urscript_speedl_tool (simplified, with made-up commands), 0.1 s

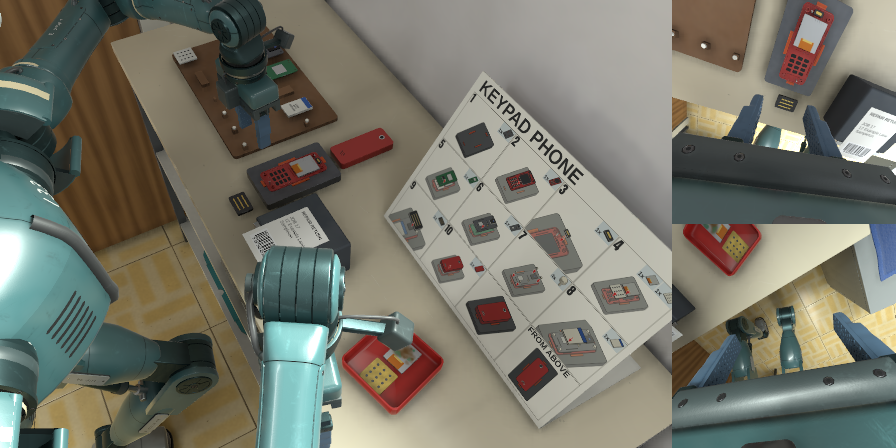R -27 621 248, 0 100 0, 21 0 -98, 110. L -132 704 720, 0 100 -1, 59 -1 -81, 49. Base. Camera 841, 0 80 60, 100 0 0

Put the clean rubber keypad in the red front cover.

right: speedl(in_tool([0.000, 0.000, 0.000, 0.00, 0.00, 0.00]), a=5)
right: rq_move(0)
left: speedl(in_tool([0.022, -0.235, 0.008, 0.08, -0.03, 0.08]), a=5)
left: rq_move(142)
set_base([0.000, 0.000, 0.00])
